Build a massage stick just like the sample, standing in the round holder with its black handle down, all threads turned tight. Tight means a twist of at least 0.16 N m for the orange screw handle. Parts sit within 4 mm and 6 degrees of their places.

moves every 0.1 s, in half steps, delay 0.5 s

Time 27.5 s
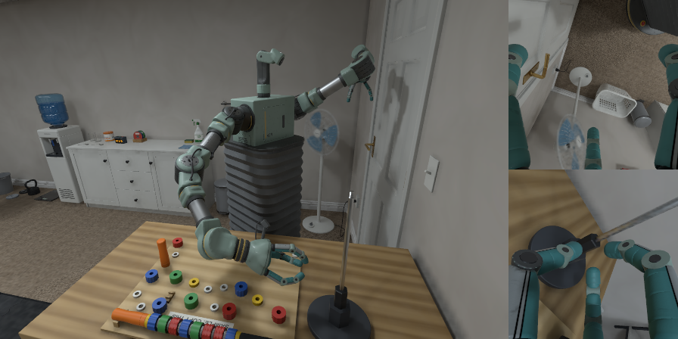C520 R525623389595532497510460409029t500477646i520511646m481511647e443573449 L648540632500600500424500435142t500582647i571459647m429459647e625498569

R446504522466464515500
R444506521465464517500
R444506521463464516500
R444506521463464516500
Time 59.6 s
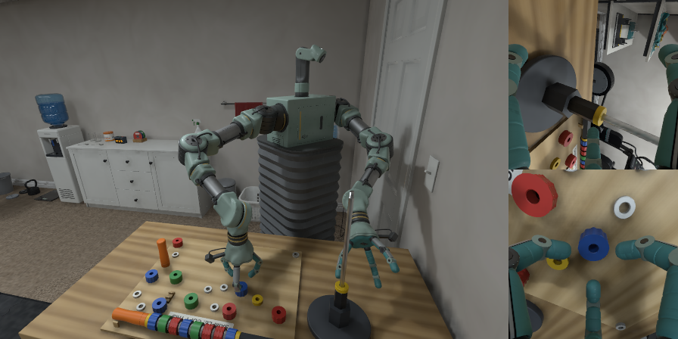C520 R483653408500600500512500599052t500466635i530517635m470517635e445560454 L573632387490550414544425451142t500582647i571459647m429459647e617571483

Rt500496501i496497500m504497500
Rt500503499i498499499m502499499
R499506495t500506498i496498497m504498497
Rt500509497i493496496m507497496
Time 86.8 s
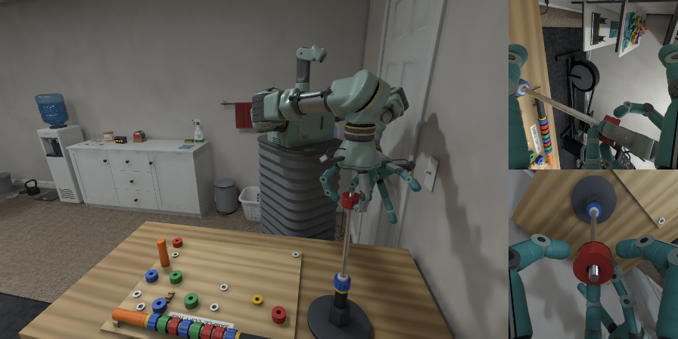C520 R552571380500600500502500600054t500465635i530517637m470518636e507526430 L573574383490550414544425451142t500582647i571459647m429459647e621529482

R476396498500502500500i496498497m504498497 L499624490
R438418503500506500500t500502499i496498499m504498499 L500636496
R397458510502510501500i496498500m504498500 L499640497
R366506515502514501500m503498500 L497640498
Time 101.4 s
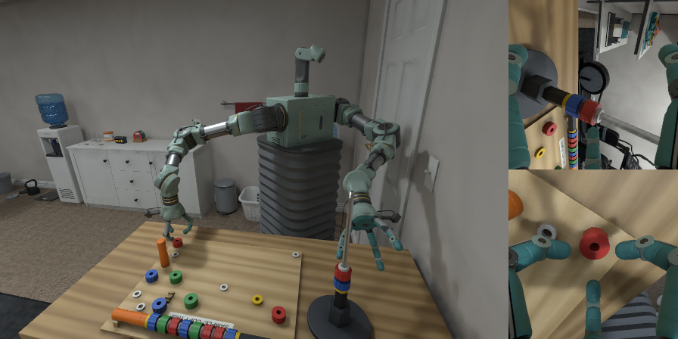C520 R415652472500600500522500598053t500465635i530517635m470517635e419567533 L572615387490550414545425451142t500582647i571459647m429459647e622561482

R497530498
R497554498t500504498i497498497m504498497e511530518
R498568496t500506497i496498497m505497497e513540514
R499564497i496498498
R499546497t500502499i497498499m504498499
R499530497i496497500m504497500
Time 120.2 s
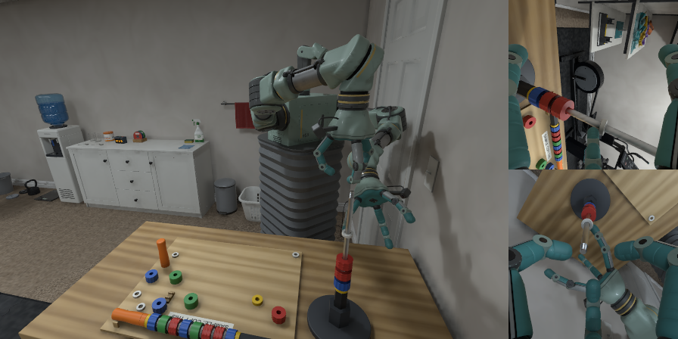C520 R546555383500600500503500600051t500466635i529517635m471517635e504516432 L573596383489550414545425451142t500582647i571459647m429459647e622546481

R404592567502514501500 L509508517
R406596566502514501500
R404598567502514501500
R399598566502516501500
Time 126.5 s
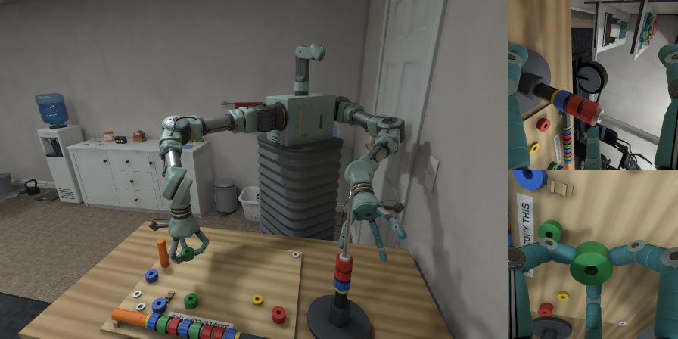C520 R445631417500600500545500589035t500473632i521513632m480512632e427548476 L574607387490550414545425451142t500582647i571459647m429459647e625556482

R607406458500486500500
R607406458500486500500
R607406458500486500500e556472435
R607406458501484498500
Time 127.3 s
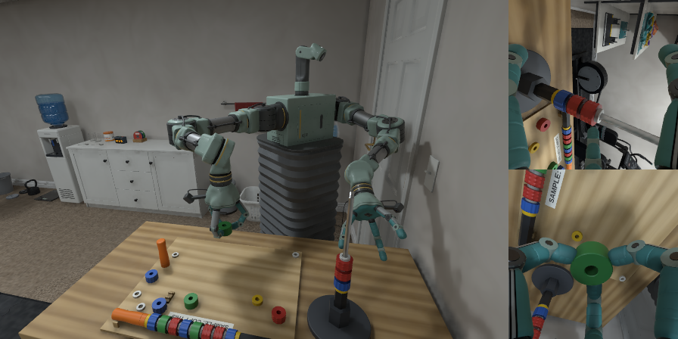C520 R479601406500600500530500595035t500473632i521513632m480513632e439545458 L573607387490550414545425451142t500582647i571459647m429459647e625556482

R607406458500484500500 L499400495
R609406459500486500500 L499388495
R609406459500486500500t500506497i492497497 L497386494503502499500
R613412457500486500500 L495400488
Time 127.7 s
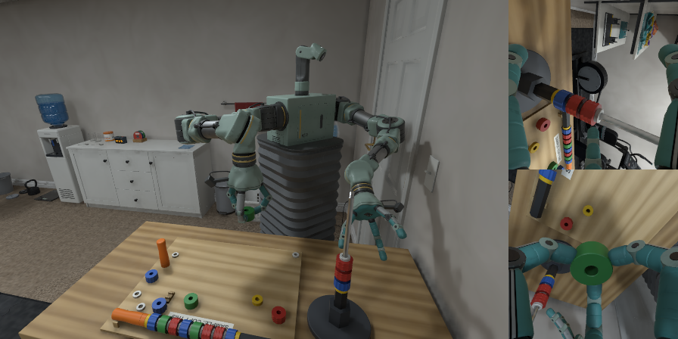C520 R493588401500600501523499597035t500473632i521513632m480513632e447541450 L573607387490550414545425451142t500582647i571459647m429459647e625556482

R617420454500486500500 L495418481
R625436452500486500500 L495442472
R629454450500486500500 L494460466500500500500
R625478452500488500500 L496476470
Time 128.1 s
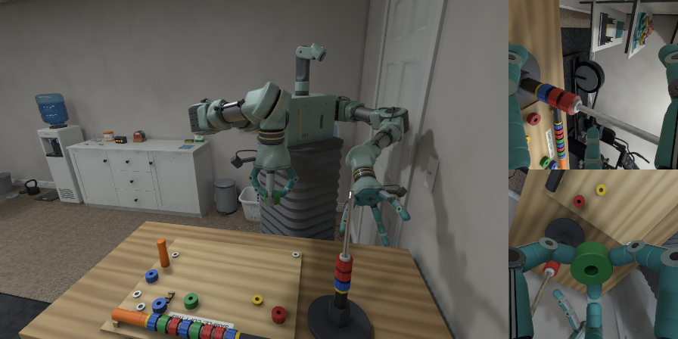C520 R512571394500600500514500599035t500473632i521513632m480513632e466529439 L574590387490550414545425451142t500582647i571459647m429459647e627542482

R614500455
R594520462
R571532469498498499500
R543528478
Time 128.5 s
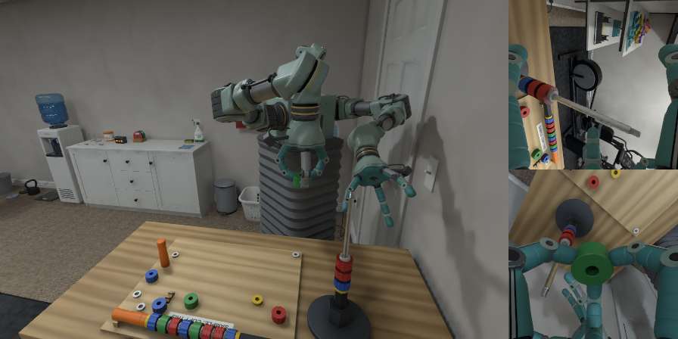C520 R528560389500600501508500600035t500473632i521514632m480513632e481521435 L573578386489551414544425450142t500582647i571459647m429459647e625535482

hold
hold
hold
hold
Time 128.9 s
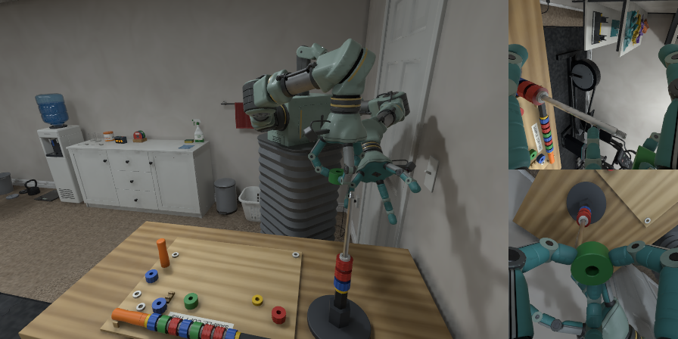C520 R548558382499600501502499600035t500473632i521514632m480513632e506519432 L573575383489550414544425450142t500582647i571459647m429459647e623533482

hold
R504508493
R505516491
R505524491
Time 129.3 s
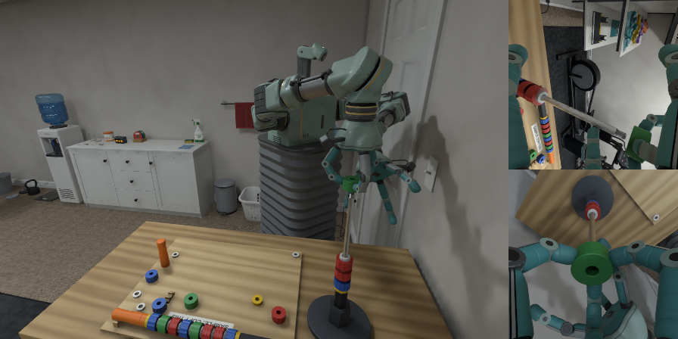C520 R552561380500600500502500600035t500473632i521514632m480513632e508520431 L573575383489550414544425450142t500582647i571459647m429459647e623533482

R502528492
R500534493
R499540495t500504498i494497497m506497497
R498540496t500501499i498499499m502499499
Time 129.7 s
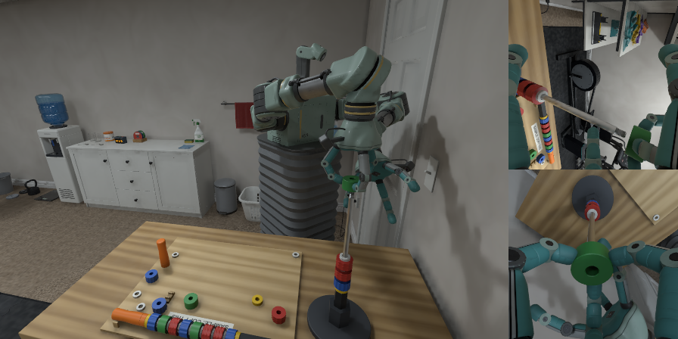C520 R552561381500600500502500600035t500473632i521514632m480513632e509521431 L573575383489550414544425451142t500582647i571459647m429459647e623533482

R499536495t500499500i501500500m499500500
R499528495t500498500i502501500m498501500
R501518494t500497500i503502500m497502500
Rt500496500i504502500m497502500
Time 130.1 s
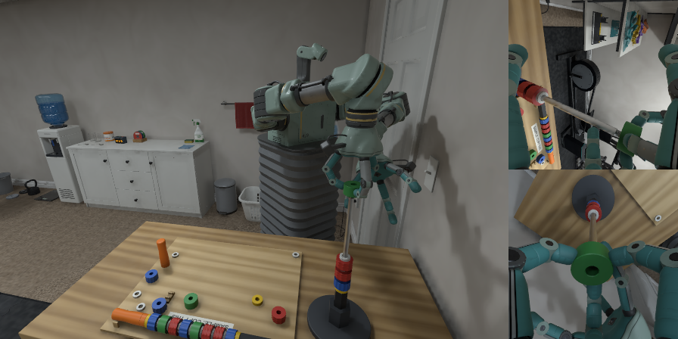C520 R552565380500600500502500600035t500473632i521514632m480513632e508523431 L573575383489550414544425450142t500582647i571459647m429459647e623533482

Rt500493505i507504504m492504504
Ri506502504
Rt500497503i505501503m495502503
hold
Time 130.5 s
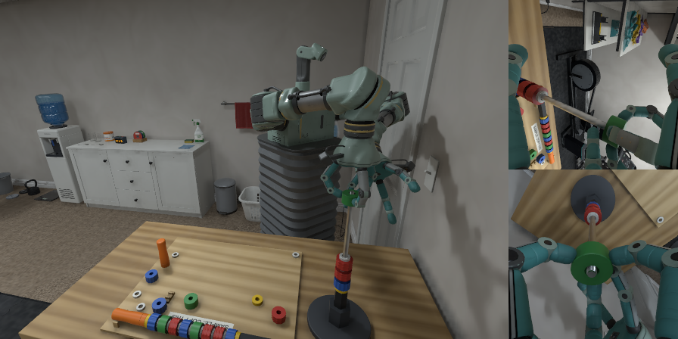C520 R552570380500600500502500600038t500472632i522515633m478514632e506526430 L573575383489550414544425450142t500582647i571459647m429459647e623533482

Rm499500501
R499490495 L497516494
R499466495 L499540495
R498434499t500506496i496497496m504497496 L500572493
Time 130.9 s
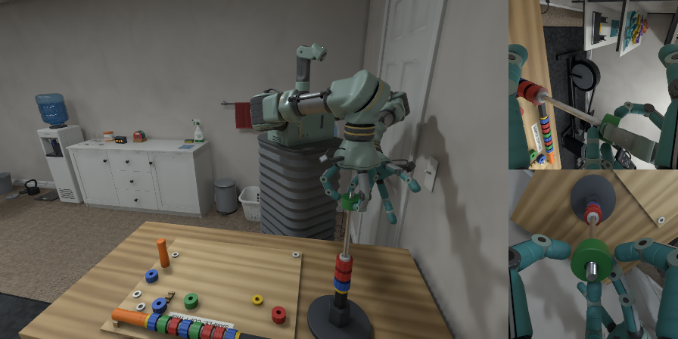C520 R552571380500600500502500600053t500464636i529518636m471518636e506527430 L573575383489550414544425450142t500582647i571459647m429459647e623533482

R497402505 L500600493
R494410527t500504497i496498497m504497497 L501612491
R488450553i496498499m503498499 L498610492
R478502577502500501500i496498500m504498500 L497600494500498500500
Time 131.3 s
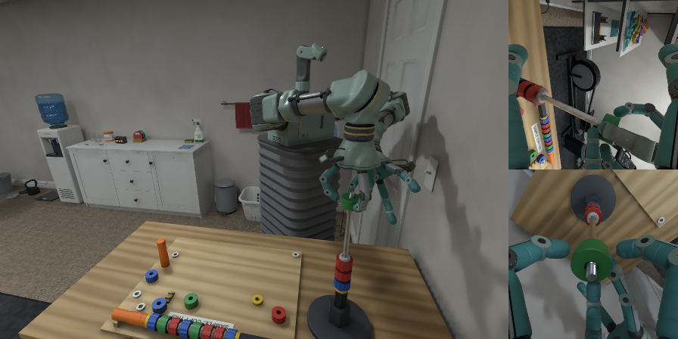C520 R552571380500600500502500600055t500464636i531518636m469518637e506527430 L573575383489550414544425451142t500582647i571459647m429459647e623533482

R471548594t500501500 L495586493
R466576603t500502500m502499500e392560499 L496574495
R468596604t500502500 L497556501
R470606603t500503500 L501540510
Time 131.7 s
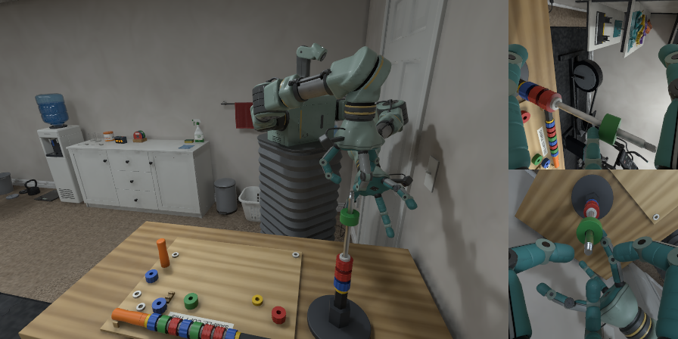C520 R552559382500600500502500600045t500470633i527515633m473515633e508519432 L573587383489550414544425450142t500582647i571459647m429459647e623542481

R474614596 L504528516
R477620591 L507518520e544500512
R478626582 L505514515
R476632576
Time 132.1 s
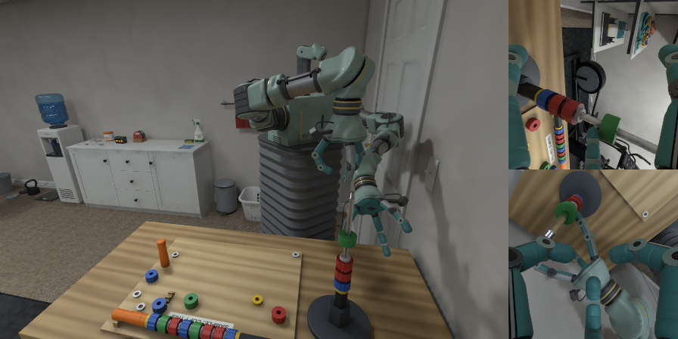C520 R548561395499600500502500600039t500471632i523513633m477513633e492521432 L572601382490550414544425451142t500582647i571459647m429459647e621553481

R477636572
R477638568
R479638564 L496504495
R481638561501498498500
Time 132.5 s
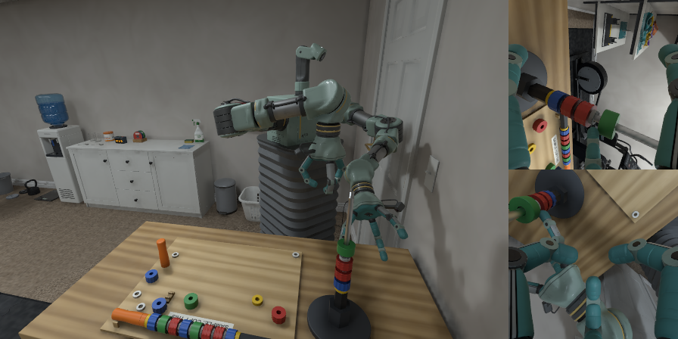C520 R544580413499600500502500600037t500474632i523513633m477513633e477538433 L573606386490550414545425451142t500582647i571459647m429459647e624556482

R484640560
R485642558
R483642557
R482642559
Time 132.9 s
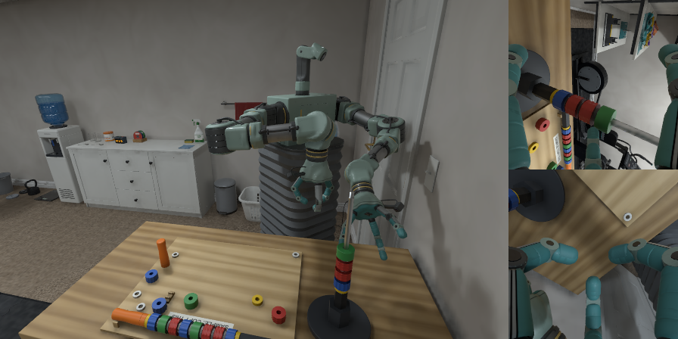C520 R540601424499600500502500600037t500474632i523513633m477513633e470551436 L573607387490550414545425451142t500582647i571459647m429459647e624556482

R481642561
R481638561
R483620553
R486598545
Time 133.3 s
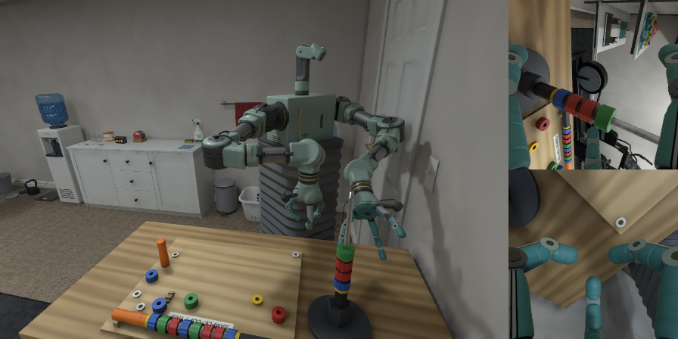C520 R538622434500600500501500600037t500474632i523513633m477513633e467562439 L573606387490550414545425451142t500582647i571459647m429459647e624556482

R491564527
hold
R498516503
hold
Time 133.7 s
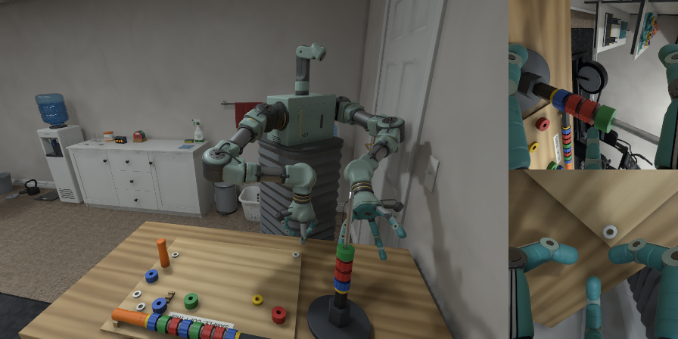C520 R535644444500600500501500600037t500474632i523513633m477513633e465574443 L573606387490550414545425451142t500582647i571459647m429459647e624556482

hold
hold
hold
hold
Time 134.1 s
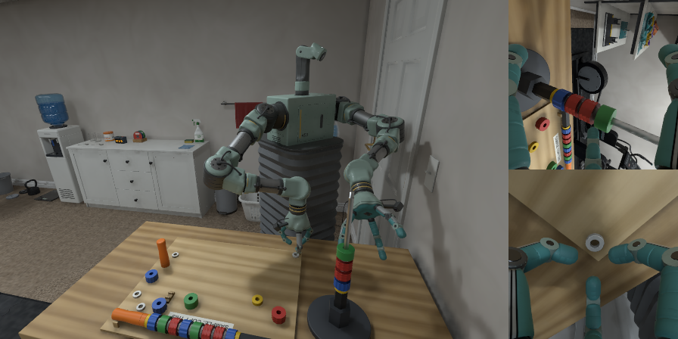C520 R534654449500600500501500600037t500474632i523513633m477513633e465578445 L573606387490550414545425451142t500582647i571459647m429459647e624556482

R500500496
L499506495
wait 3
R498520496 L500504493
R497538498
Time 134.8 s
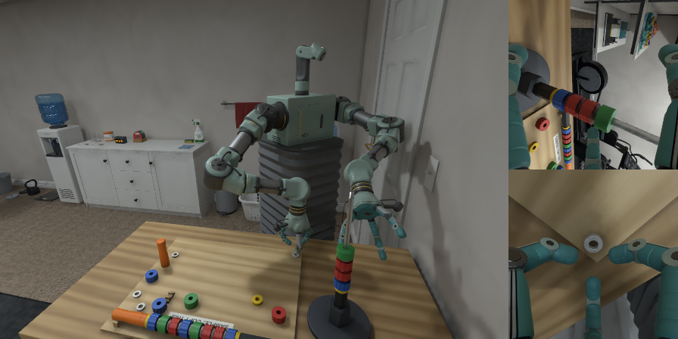C520 R534654449500600500501500600037t500474632i523513633m477513633e465578445 L573606387490550414545425451142t500582647i571459647m429459647e624556482

R497556498503502499500
R497560498t500503500i496498500m504498500
R497552498t500504500m505497500
R499538497500500500500t500504500i495497500m505497500
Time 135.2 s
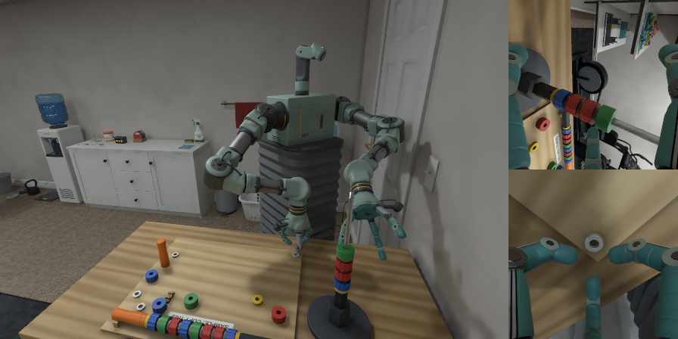C520 R534654449500600500501500600037t500474632i523513633m477513633e465578445 L573607387490550414545425451142t500582647i571459647m429459647e624556482

R499526497t500503500i495497500m505497500
R499516497t500503500i495497500m505497500
Rt500503500i495497500m505497500
Rt500501500i499500500m501499500
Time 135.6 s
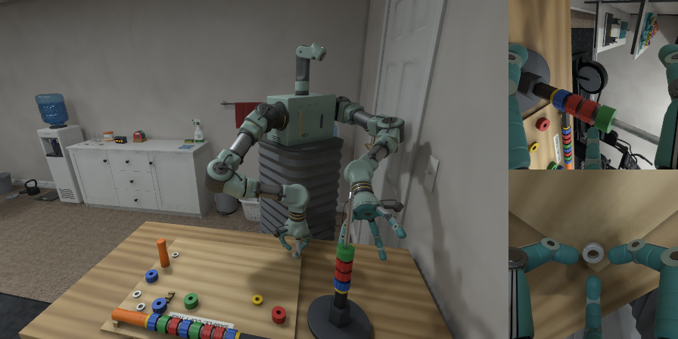C520 R533661449500600501502499600033t500475633i521512633m479512633e466581446 L573607387490550414545425451142t500582647i571459647m429459647e624556482

Rt500501499i497499498m503498498
Rt500503498i494497496m506497496
Rt500503498m506497496
Ri495497497
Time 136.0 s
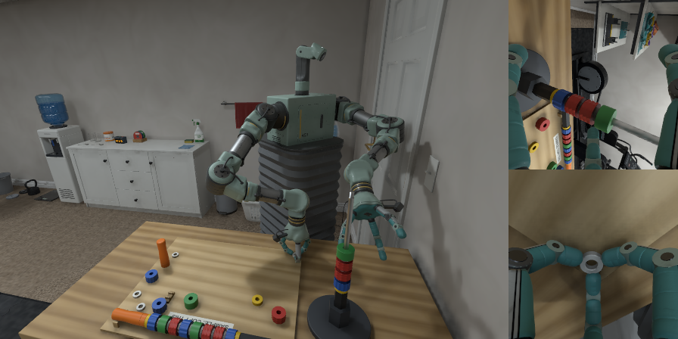C520 R533665449500600501502499600021t500479633i516509633m485509634e466584447 L573607387490550414545425451142t500582647i571459647m429459647e624556482

R499492497
R499472497
R500440493
R503406488
R505380480
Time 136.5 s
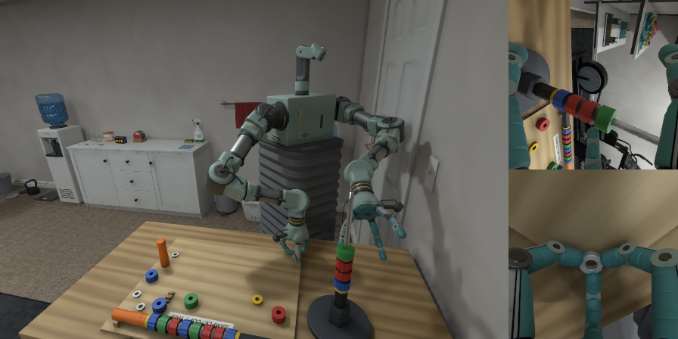C520 R533665449500600501502499600020t500480632i515509632m486509633e466584447 L573607387490550414545425451142t500582647i571459647m429459647e624556482

R505366471
R510362459
R512364447
R517366436
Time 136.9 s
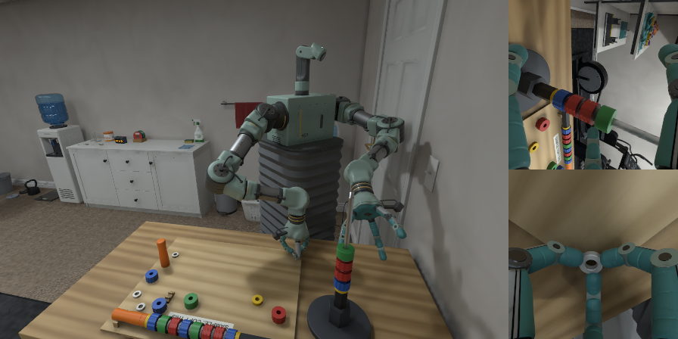C520 R533660449500600501502499600020t500480632i515508632m486509633e465580446 L573607387490550414545425451142t500582647i571459647m429459647e624556482

R517370427m504496497
R521374420
R521376415
R523378412 L499490495
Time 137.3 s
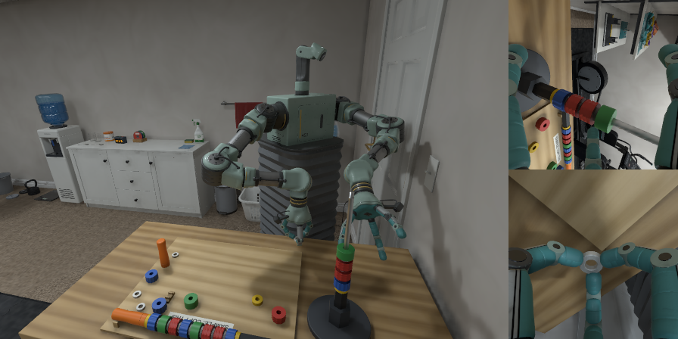C520 R534642446500600500502500600020t500480632i515508632m486509633e464572443 L573607387490550414545425451142t500582647i571459647m429459647e624556482

R524380410 L499466495
R524380410 L499436495
R524380410 L499410495
R524380407 L500394496
